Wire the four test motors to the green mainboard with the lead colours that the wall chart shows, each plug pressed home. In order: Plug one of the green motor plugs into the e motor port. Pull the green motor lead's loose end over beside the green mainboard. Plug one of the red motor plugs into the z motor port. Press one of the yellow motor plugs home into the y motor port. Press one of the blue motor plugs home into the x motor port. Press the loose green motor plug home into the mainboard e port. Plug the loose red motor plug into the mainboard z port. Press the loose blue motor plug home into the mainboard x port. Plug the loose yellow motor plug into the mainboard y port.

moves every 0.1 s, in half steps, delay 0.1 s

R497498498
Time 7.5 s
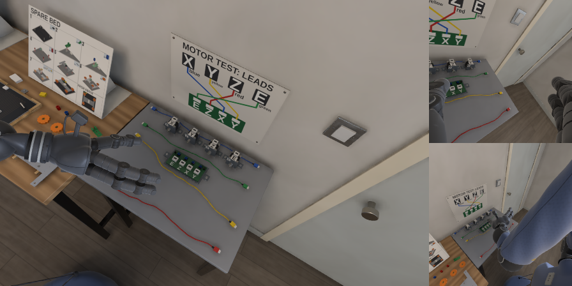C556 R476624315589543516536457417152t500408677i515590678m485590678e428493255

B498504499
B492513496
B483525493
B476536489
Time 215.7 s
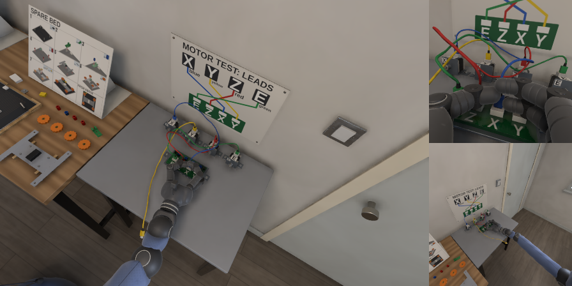C556 R508697354530508595595493470000t500489658i515501656m485514661e416686183

R497526501t500516489i500493495m500482490
R499532502
R499536502t500517489i500492496m500481490
R499538502
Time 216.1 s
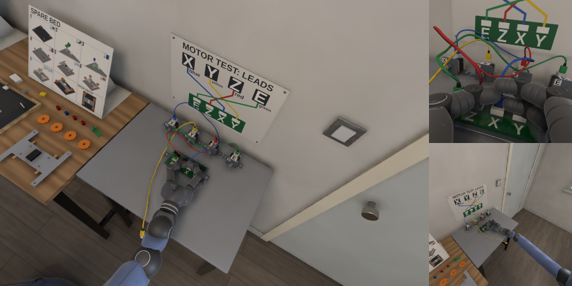C556 R508697354530508595595493470000t500489658i515500656m485514661e417686184

hold
hold
R499522502
R499510502t500513492i500494496m500485493
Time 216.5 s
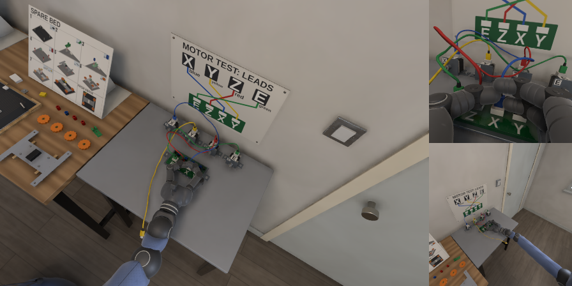C556 R508697354530508595595493470000t500489658i515499657m485514661e417686184

R500508504t500505498i500498499m500494498
Rt500499500i500501500m500500499
Rt500497500i500502500m500502500
R499508502t500496500i500503500m500504500
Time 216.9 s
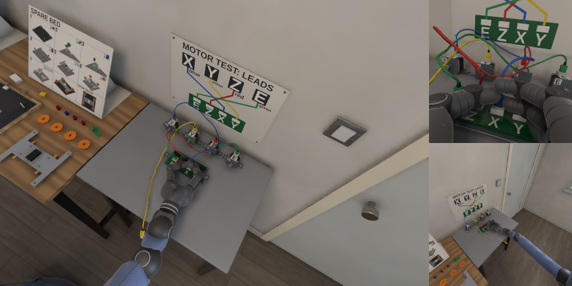C556 R508697354530509595595493470000t500489657i515501657m485514661e416686183

Rt500495501i500504500m500505500
Rt500489502i500514502m500506499
Rt500488503i500515503m500502499
Rt500488503i500514503
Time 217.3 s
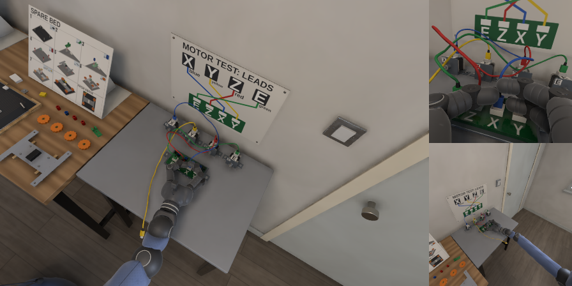C556 R508697354530509595595493470009t500484656i515509657m485520660e417686183

Rt500491504i500507502m500499500
Rt500499502
Rt500501502m500499500
Rt500502501
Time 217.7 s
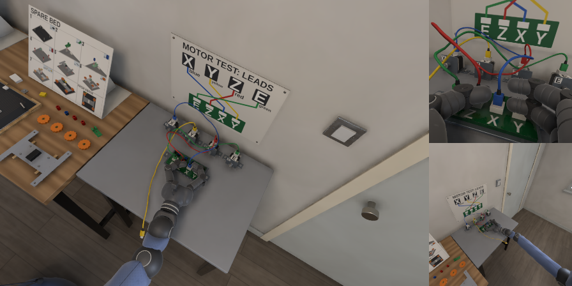C556 R508698354530509595595493471020t500476658i515519660m485520660e417686183

hold
Rm500498499
R497498498t500501501
R492496483
R484492465m500498499
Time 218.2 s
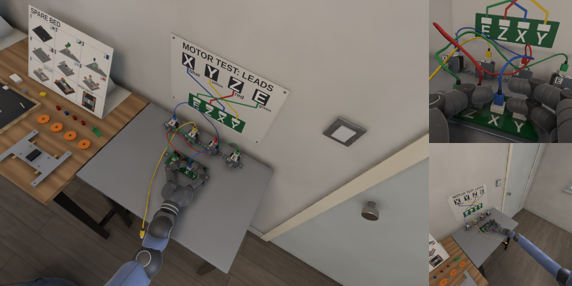C556 R508698354530509595595493471018t500479659i515519660m485520660e416686183

R472486438492500502500t500500499
R462480416482498506500t500496499i500504500m500504500
R454474399473496509500t500494499i500507500m500507500e502486396
R444472393467494512500
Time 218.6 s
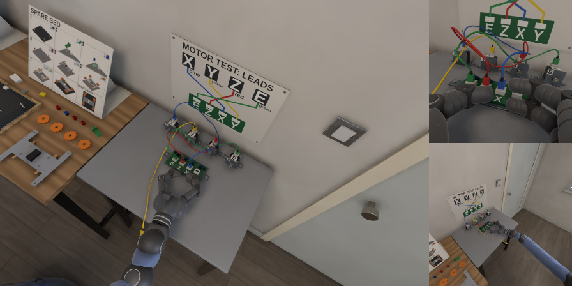C556 R502696340529518594596493472021t500477659i515521660m485520660e412686171

R437474391461494514500t500497500
R433478391459494513500
R432482393461494514500
R431490395461494514500
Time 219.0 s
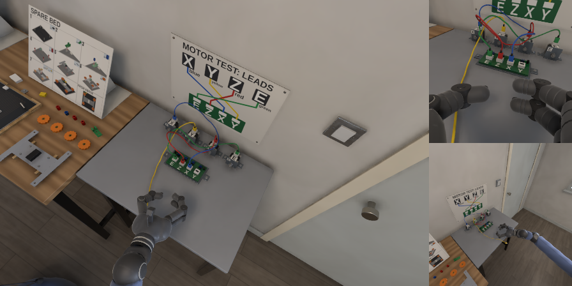C556 R487692313522549584597495478030t500473659i515526660m485525660e417679144

R431502397461492514500
R435516404461492514500e587450434
R446526420467494512500e578456449
R459530437475496510500e559466465
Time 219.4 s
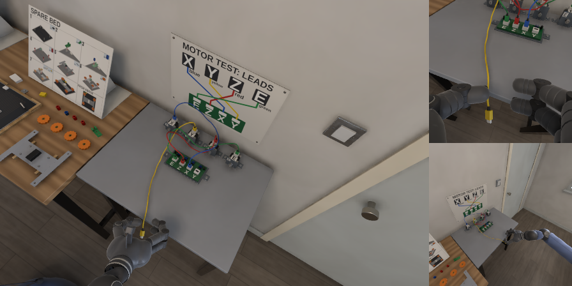C556 R474695293514570570598498482030t500473659i515526660m485525660e429670131

R470528456482496506500
R479520473489496503500
R488510488493498503500
hold
